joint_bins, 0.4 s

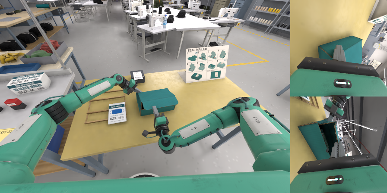R joints 67 32 -119 128 -40 -96 17, 507 -74 137, 98 18 0, 0 0 100, 2. L joints 66 24 -76 67 107 -51 33, 721 10 69, 9 -74 -66, 9 -66 75, 0. Torso joints 624. Base. Camera 136 -3 635, 69 -3 -73, -4 -100 0

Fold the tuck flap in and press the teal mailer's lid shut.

141 130 138 134 145 134 123 1 128 128 128 128 128 128 128 0 128 128 128 128
